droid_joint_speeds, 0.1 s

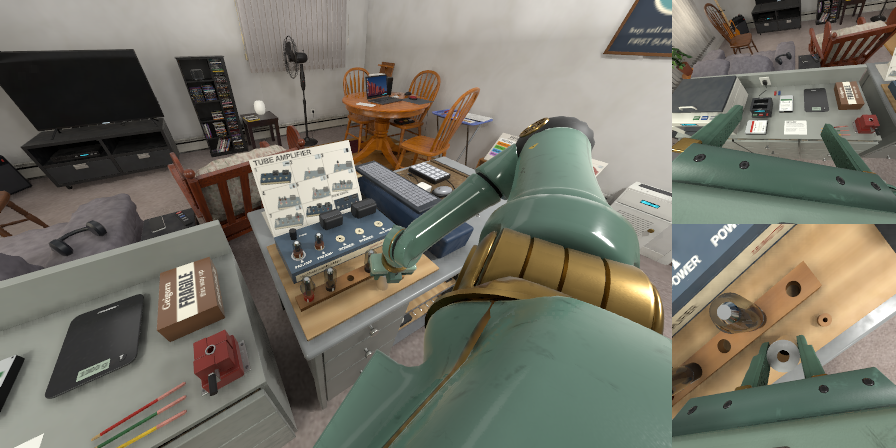R joints 3 100 -48 130 47 -59 130, 283 -474 59, 23 -25 -94, -73 -68 0, 36. L joints 14 83 57 121 -119 115 -42, 373 426 559, 82 -18 -55, -40 -86 -32, 110. Torso joints 320. Base. Head -50 40. Camera 127 -65 606, 49 -59 -64, -77 -64 0

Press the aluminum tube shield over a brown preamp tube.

[0.07, 0.12, 0.16, 0.15, 0.27, -0.08, -0.18, 0.77, 0.00, 0.00, 0.00, 0.00, 0.00, 0.00, 0.00, 0.00, 0.000, 0.000, 0.000, 0.00, 0.00, 0.00]
